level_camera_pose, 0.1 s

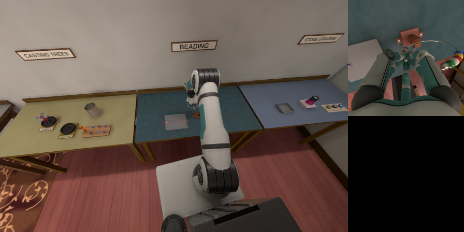R 186 857 718, 28 96 4, 52 -12 -85, 9, tips 0 -13 146, 13 -3 146, 7 10 147, -6 10 147, -12 -4 145. Camera 1799, 0 81 58, 100 0 0
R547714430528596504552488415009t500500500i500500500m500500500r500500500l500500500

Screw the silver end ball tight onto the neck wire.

R546714430529596504552488415000i499500500m499499500r500499499l501500500
